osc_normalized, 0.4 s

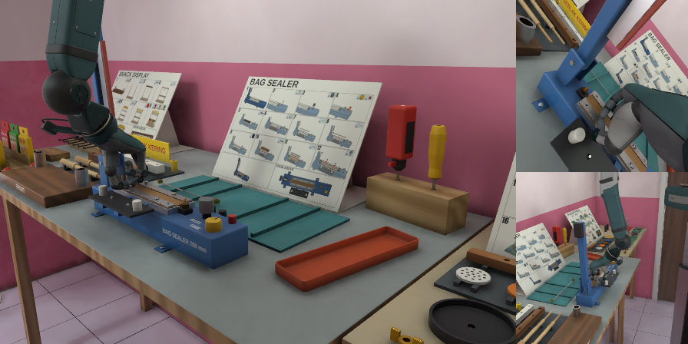R 376 -252 869, -1 -7 -100, 81 -58 3, 0, tips 18 36 106, 19 55 108, 7 43 64. Base. Camera -499 -459 1138, 96 -5 -26, -6 -100 -1

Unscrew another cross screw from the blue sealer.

[0.000, 0.000, 0.000, 0.000, 0.000, 0.000, 0.91, -0.004, -0.048, 0.015, -0.006, 0.063, 0.020, 0.000, 0.006, 0.012, 0.000, 0.000, 0.000]
